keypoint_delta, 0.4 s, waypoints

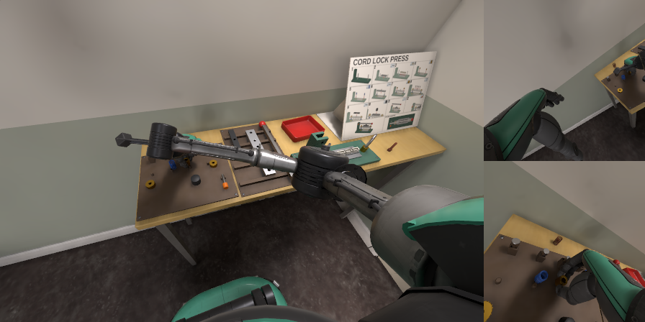R -162 452 369, -1 100 2, 7 -2 100, 13, tips 15 32 125, 24 61 126, 7 60 125, -10 41 62, -21 40 56. L -421 110 83, 0 100 0, 31 0 -95, 96, tips 15 12 123, 21 -106 124, 4 -106 125, -13 -107 122, -28 -104 102. Base. Head -18 42. Camera 480, 4 77 64, 100 -5 0

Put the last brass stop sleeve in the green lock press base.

R554450505502500511499500485t501506498i500495498m500498499r499501498l500501498 L500500500 B500500500
